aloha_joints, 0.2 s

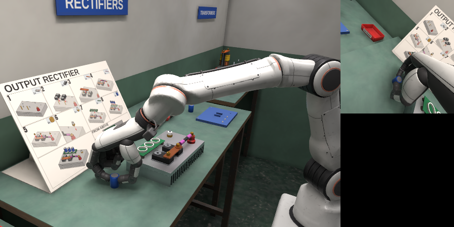R joints -43 16 86 -36 53 23, 582 431 14, 0 0 -100, 96 29 0, 7, tips 24 44 154, 25 85 156, 9 61 100, -14 57 89, -30 56 80. Torso joints 256. Base. Camera 155 950 476, 43 -83 -36, -88 -48 6
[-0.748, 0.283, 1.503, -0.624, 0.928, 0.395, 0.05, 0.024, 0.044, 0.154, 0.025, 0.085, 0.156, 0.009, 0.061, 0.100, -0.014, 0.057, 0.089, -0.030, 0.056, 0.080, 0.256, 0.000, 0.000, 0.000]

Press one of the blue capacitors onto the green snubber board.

[-0.749, 0.281, 1.493, -0.624, 0.941, 0.386, 0.00, 0.026, 0.054, 0.151, 0.027, 0.076, 0.153, 0.009, 0.061, 0.096, -0.014, 0.057, 0.085, -0.029, 0.057, 0.077, 0.256, 0.000, 0.000, -0.001]
